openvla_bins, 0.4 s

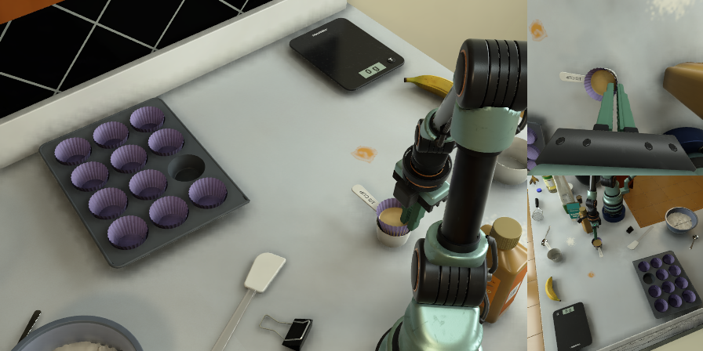R 239 73 1116, 3 54 84, 59 67 -46, 5. Camera 948, -2 -68 -73

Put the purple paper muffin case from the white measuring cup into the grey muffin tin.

128 122 122 128 128 128 10
